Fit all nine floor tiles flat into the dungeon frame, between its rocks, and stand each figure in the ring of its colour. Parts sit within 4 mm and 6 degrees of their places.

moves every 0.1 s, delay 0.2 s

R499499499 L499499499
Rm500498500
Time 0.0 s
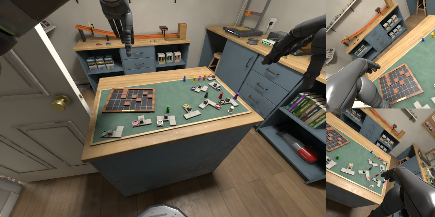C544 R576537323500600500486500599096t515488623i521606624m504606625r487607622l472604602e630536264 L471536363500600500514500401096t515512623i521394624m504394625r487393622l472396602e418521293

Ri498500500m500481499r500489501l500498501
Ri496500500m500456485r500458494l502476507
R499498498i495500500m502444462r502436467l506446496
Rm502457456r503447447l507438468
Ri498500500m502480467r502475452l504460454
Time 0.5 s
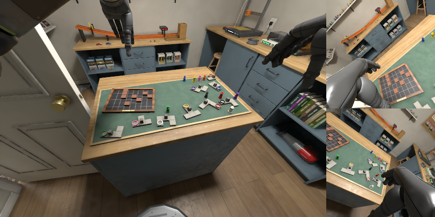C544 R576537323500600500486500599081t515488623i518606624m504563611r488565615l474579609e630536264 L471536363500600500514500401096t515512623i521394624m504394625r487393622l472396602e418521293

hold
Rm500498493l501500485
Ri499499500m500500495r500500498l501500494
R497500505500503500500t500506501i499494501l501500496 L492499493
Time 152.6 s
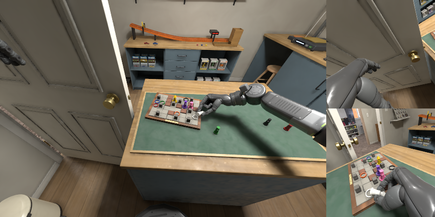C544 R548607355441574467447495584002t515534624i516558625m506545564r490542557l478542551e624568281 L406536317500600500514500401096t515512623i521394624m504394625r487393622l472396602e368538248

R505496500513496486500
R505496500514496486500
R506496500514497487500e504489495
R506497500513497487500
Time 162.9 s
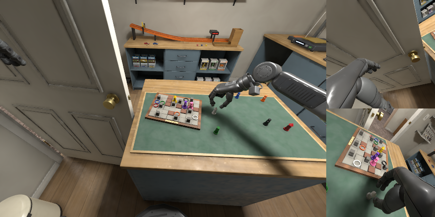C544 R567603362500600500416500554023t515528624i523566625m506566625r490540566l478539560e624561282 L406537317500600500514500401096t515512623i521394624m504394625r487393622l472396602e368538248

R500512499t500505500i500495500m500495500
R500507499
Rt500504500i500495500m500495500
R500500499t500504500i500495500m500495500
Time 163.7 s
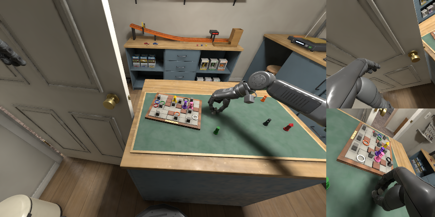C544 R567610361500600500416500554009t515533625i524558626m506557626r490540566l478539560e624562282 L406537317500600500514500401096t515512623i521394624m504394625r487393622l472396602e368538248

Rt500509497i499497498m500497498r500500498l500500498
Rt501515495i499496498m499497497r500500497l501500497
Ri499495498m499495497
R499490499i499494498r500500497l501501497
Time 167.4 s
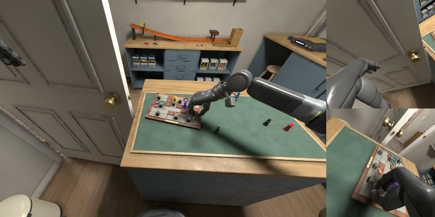C544 R540605350500600500407500537011t515533624i524560626m506559625r490543556l478542551e619561290 L406537317500600500514500401096t515512623i521394624m504394625r487393622l472396602e368538248

R502479499r500498506l500499503
R511485498500503500500m501501500r500498505l500500502
R524489497500507500500r500499504l500500502
R540494494500512500500
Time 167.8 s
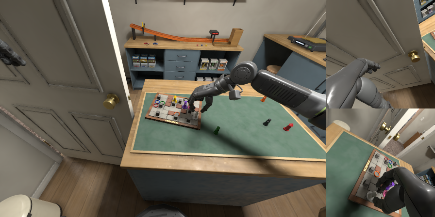C544 R540596350500600500407500537023t515528624i524566626m506566625r490541562l478539555e619559290 L406537317500600500514500401096t515512623i521394624m504394625r487393622l472396602e368538248

R553497492500515500500r500500502
R559499491500517500500l501500502
R559498491500517500500
R559499491500517500500
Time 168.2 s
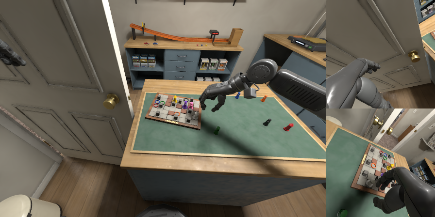C544 R557594348500600500415500553024t515528624i524566626m507567625r490540565l478539557e628558276 L406537317500600500514500401096t515512623i521394624m504394625r487393622l472396602e368538248

R559499492500517500500l500500501
R559499493500517499500l500500501
R559499492500517499500
R559499492500517500500
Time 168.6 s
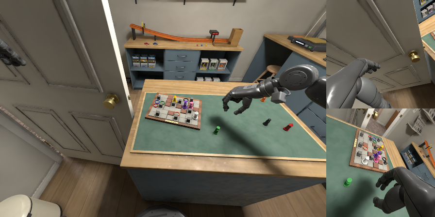C544 R581594345500600500430500571024t515528624i524566626m507567625r490540566l479539559e634555259 L406537317500600500514500401096t515512623i521394624m504394625r487393622l472396602e368538248

R559499492500517500500
R558499493500517500500e504497474
R558500493500517500500e502500478
R558501493500517500500
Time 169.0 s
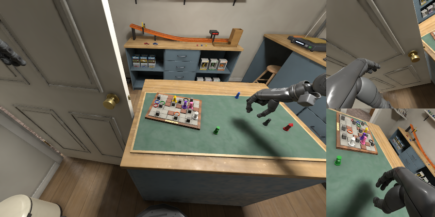C544 R605594342500600500449500586024t515528624i524566626m507567625r490540566l479539559e636553246 L406537317500600500514500401096t515512623i521394624m504394625r487393622l472396602e368538248

R557502492499516499500
R557504492500516499500
R555508493500516499500
R541513495500512499500
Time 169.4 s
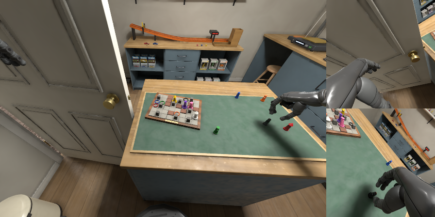C544 R628595339500600500470500595024t515528624i524566626m507567625r490540566l479539559e636552239 L406536317500600500514500401096t515512623i521394624m504394625r487393622l472396602e368538248

R527515497500508499500
R512511498
R503503499500502500500
hold
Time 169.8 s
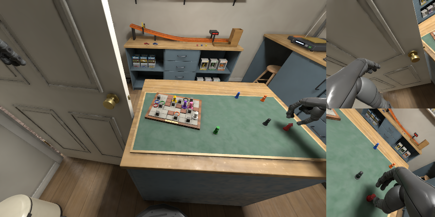C544 R644600337500600500485500599024t515528624i524566626m507567625r490540566l479539559e636552237 L406536317500600500514500401096t515512623i521394624m504394625r487393622l472396602e367538248

hold
hold
hold
R499499501
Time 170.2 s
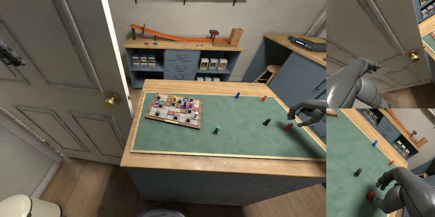C544 R644601337500600500486500599024t515528624i524566626m507567625r490540566l479539559e636552237 L406536317500600500514500401096t515512623i521394624m504394625r487393622l472396602e368538248

R499499502
hold
hold
hold
R498506499500499500500
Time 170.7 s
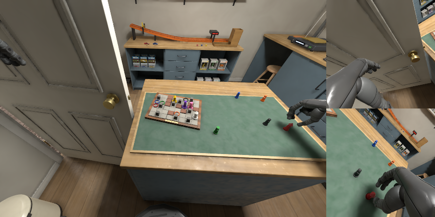C544 R644601337500600500486500599024t515528624i524566626m507567625r490540566l479539559e636552238 L406536317500600500514500401096t515512623i521394624m504394625r487393622l472396602e368538248

R497513499500498500500
R498518499
R499517500t500502500i500496500m500497500
R499514500t500504500i500494500m500495500
R499508500i500494500m500495500
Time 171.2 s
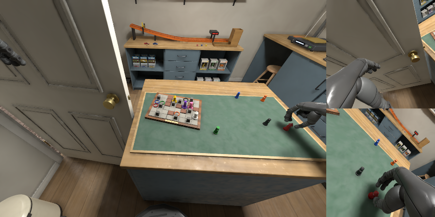C544 R644606337500600500484500599024t515528624i524566626m507567625r490540566l479539559e636552238 L406536317500600500514500401096t515512623i521394624m504394625r487393622l472396602e368538248

R499503500t500504501i499494500m500495500
R499500500t500503500i499494500m500495500
Rt500504500i500494500m500495500
Rt500505500i500493500m500495500
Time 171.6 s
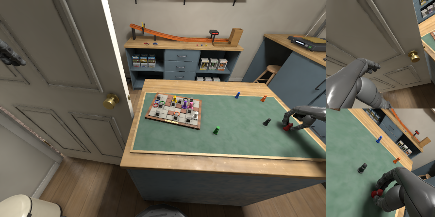C544 R644610337500600500484500599013t515532625i524559626m507561625r490540566l479539559e636552238 L406536317500600500514500401096t515512623i521394624m504394625r487393622l472396602e368538248

Rt500501500i500498499m500495500
Rt500502499i499497498m500499499
Rt501508497i499496498m499497498r500500499l500500499
Rt502514496i499494498m499496497r500500497l500500497
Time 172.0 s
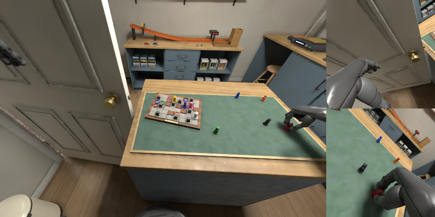C544 R644610337500600500484500599008t515533625i524555626m507556626r490540566l479539559e636552238 L406536317500600500514500401096t515512623i521394624m504394625r487393622l472396602e368538248

Rt502515495i499493498m499495497l501500497
R498492500i498492497m500494497r500500497
R495479501t501512496r500500497l501501498
R486466503l501501498
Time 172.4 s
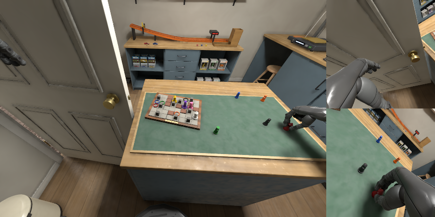C544 R644610337500600500484500599005t515535624i525555626m506556625r490540563l479539557e636552238 L406536317500600500514500401096t515512623i521394624m504394625r487393622l472396602e368538248

R473461506r500500497l500500498
R460465509r500500497l500500498e500502505
R450473511e500503511
R446483512r500501497l500501498e500503516
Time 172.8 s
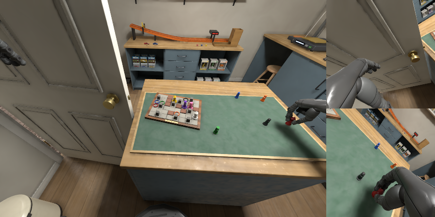C544 R637597339500600500484500599005t515535624i524555626m506556625r490540560l479540554e636552238 L406536317500600500514500401096t515512623i521394624m504394625r487393622l472396602e368538249

R444490513e500503519
R444495513
R444498512r500501499l500501499
R443499513
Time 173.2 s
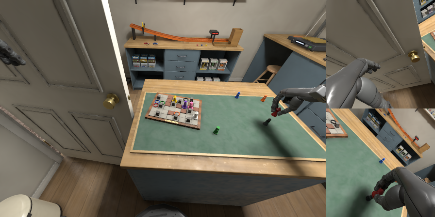C544 R615591343500600500484500599005t515535624i524555626m506556625r490541557l479540552e636553246 L406537317500600500514500401096t515512623i521394624m504394625r487393622l472396602e368538248

R443500513
R444500513r499501499
R444499512
R443499512
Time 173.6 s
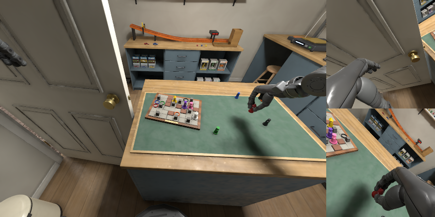C544 R593591349500600500484500599005t515535624i524555626m506556625r490542557l478541551e634555259 L406537317500600500514500401096t515512623i521394624m504394625r487393622l472396602e368538248

R444499512
R443499512
R443499513e476502546
R443499513
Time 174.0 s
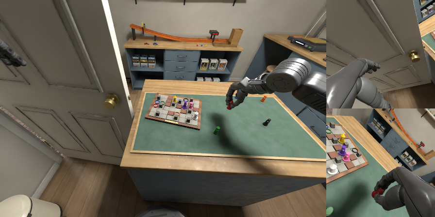C544 R570591353500600500484500599005t515535624i524555626m506556625r490542556l478541551e628558276 L406537317500600500514500401096t515512623i521394624m504394625r487393622l472396602e368538248

R445499512
R445499511
R444499511
R444499512
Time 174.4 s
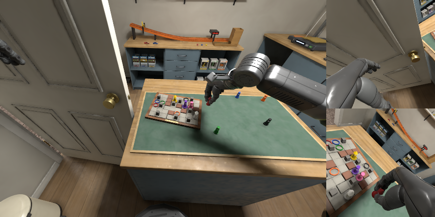C544 R548590358500600500484500599005t515535624i524554626m506556625r490542556l478541551e615558294 L406536317500600500514500401096t515512623i521394624m504394625r487393622l472396602e368537248

R444499512e456497535
R445500512
R445500511
R445503511
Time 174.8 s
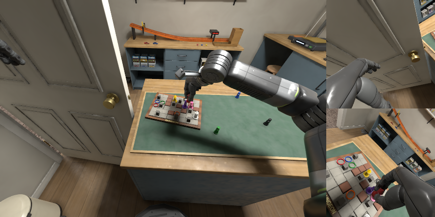C544 R525591364500600500484501599005t515535624i524555626m506556625r490542556l478541551e598558308 L406537317500600500514500401096t515512623i521394624m504394625r487393622l472396602e368538248

R445506511
R449512511e453502516
R456518509
R469520507
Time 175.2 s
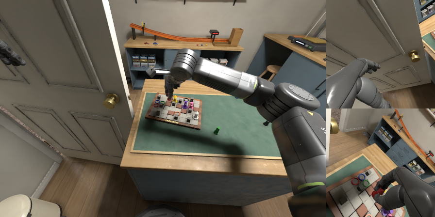C544 R503593368500600499484501599005t515535624i524555626m506556625r490542556l478541551e578559317 L406537317500600500514500401096t515512623i521394624m504394625r487393622l472396602e368538248

R483521503
R494515501
R499508499
hold
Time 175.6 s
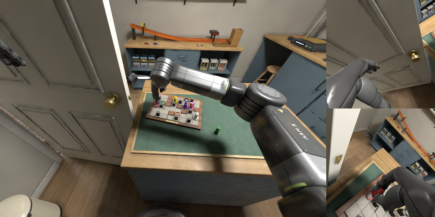C544 R491602371500600500484500599005t515535624i524554626m506556625r490542556l478541551e570562319 L406537317500600500514500401096t515512623i521394624m504394625r487393622l472396602e369538248

hold
hold
hold
hold
R503498499
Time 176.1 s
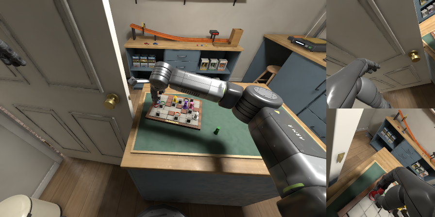C544 R491603371500600500484500599005t515535624i524554626m506556625r490542556l478541551e569563319 L406537317500600500514500401096t515512623i521394624m504394625r487393622l472396602e368538248

R504498499
hold
hold
hold
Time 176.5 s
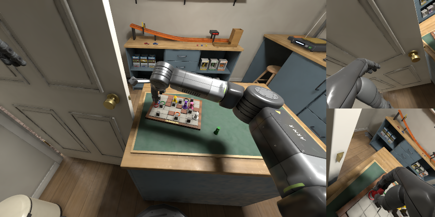C544 R492603371500600500484500599005t515535624i524554626m506556625r490542556l478541551e570563319 L406537317500600500514500401096t515512623i521394624m504394625r487393622l472396602e368538248

R500501499
R500503498
R500505498
R501504499
R501505500
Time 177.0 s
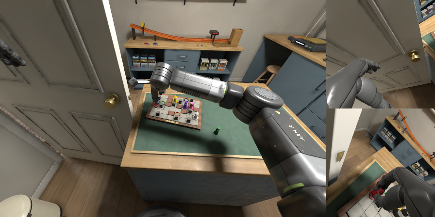C544 R491604371500600500484500599005t515535624i524554626m506556625r490542556l478541551e570563319 L406537317500600500514500401096t515512623i521394624m504394625r487393622l472396602e368538248

R501506499
R501504499
hold
hold
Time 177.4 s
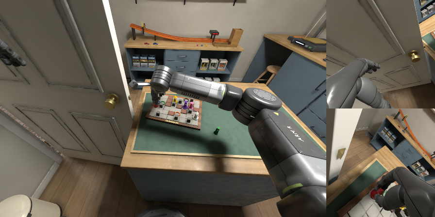C544 R491606371500600500484500599005t515535624i524554626m506556625r490542556l478541551e570565319 L406537317500600500514500401096t515512623i521394624m504394625r487393622l472396602e368538248

Rt500506498i499496499m500497499
R501498499500501500500t501500500i500499500m500499500
Rt500499500i500501500m500501500
R501498499t500499500i500502500m500502500
R501497499t500498500i500503500m500503500
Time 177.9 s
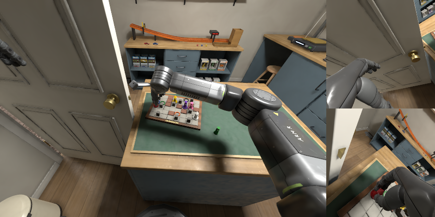C544 R491606371500600500485500599007t515534624i525555626m506556625r490542556l478541551e570565319 L406537317500600500514500401096t515512623i521394624m504394625r487393622l472396602e368538248

R501494499t500498500i500503500m500503500
R501486499t500493500i499511499m500508500r500499502l500499502
R501479499t500495500i499509499r500498506l501498505
R501476499l500499504
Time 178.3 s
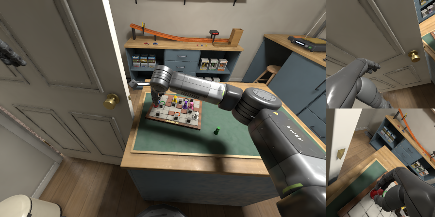C544 R491605371500600500485500599012t515532624i524558626m506560625r490542556l478541551e570564319 L406537317500600500514500401096t515512623i521394624m504394625r487393622l472396602e368538248

R503479499i500502500e500487501
R514485497500502500500r500500502l500500502e510490499
R527492494500504500500r500500502e522495496
R542496491500506500500
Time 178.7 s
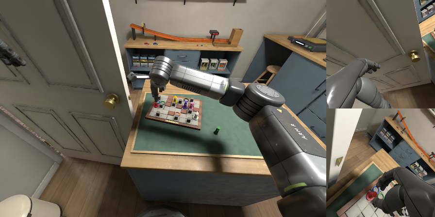C544 R492596371500600500485500599024t515527624i524566625m506566625r490540562l478540556e571559319 L406537317500600500514500401096t515512623i521394624m504394625r487393622l472396602e368538248

R552496489500507500500r500500502l501500502
R557496488500507500500r500500502
R558497487500507500500
R557499488500508500500r500500501l500500501e545498477
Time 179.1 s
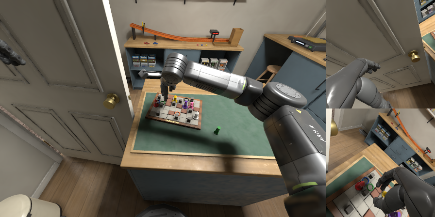C544 R509594367500600500494500600024t515527624i524566625m506566625r490540564l478540558e587559314 L406536317500600500514500401096t515512623i521394624m504394625r487393622l472396602e368538248

R557499488499508500500
R557499488499508500500l500499501
R557499488500507500500
R557500488500507500500
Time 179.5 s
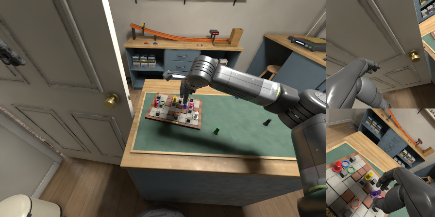C544 R531594363500600500504500600024t515527624i524566625m506566625r490540566l478540559e604559304 L406537317500600500514500401096t515512623i521394624m504394625r487393622l472396602e368538248

R557499487500508500500
R556499487499508500500
R555499488499507499500e530494462
R556499488500507499500
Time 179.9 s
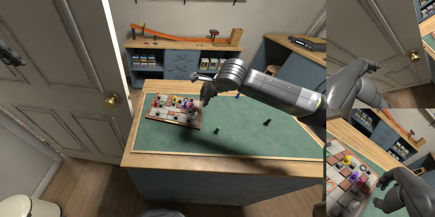C544 R554594358499600501515499599024t515527624i524566625m506566625r490540566l478539560e619559290 L406537317500600500514500401096t515512623i521394624m504394625r487393622l472396602e368538248

R556498488500508500500
R556500487500508500500
R556499488500508500500
R556499488500508500500
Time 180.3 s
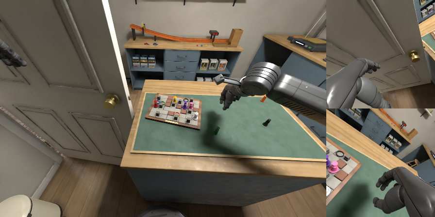C544 R576595354500600500525500597024t515527624i524566625m506566625r490540566l478539560e629558274 L406537317500600500514500401096t515512623i521394624m504394625r487393622l472396602e368538248

R556499488500508500500
R556500488500507499500
R555502488500507499500
R554505489500507500500
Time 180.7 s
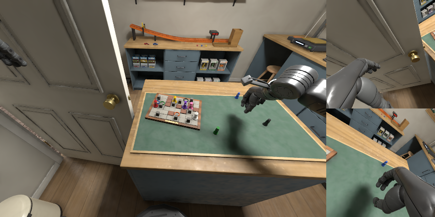C544 R599595349500600500535500594024t515527624i524566625m506566625r490540566l478539560e634555258 L406537317500600500514500401096t515512623i521394624m504394625r487393622l472396602e368538248

R551509490500507500500
R540513492500506500500
R526514494500504500500e502501489
R511510497
